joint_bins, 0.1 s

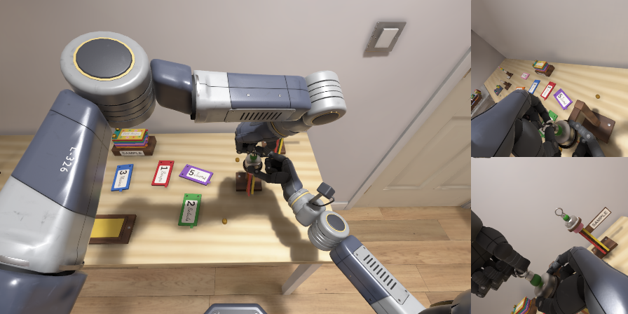R joints 96 30 -123 108 132 0 -17, 480 -55 199, 37 93 1, 93 -37 -1, 23, tips 17 20 125, 17 72 125, 7 45 63, -10 43 56, -22 42 51. L joints -15 105 -107 67 85 -108 136, 480 -47 242, 1 0 -100, -50 -87 -1, 0, tips 18 -36 104, 19 -56 107, 6 -43 74, -10 -40 66, -21 -39 59. Torso joints 557. Base. Head 0 49. Camera 108 -2 655, 65 0 -76, 0 -100 0

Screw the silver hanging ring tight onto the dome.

128 128 128 128 128 128 128 21 128 128 128 128 128 128 128 128 128 128 128 128 128 128 128 128 128 128 128 128 128 128 0 128 126 127 127 129 127 128 128 127 128 128 127 128 128 128 128 128 128 128 128 128
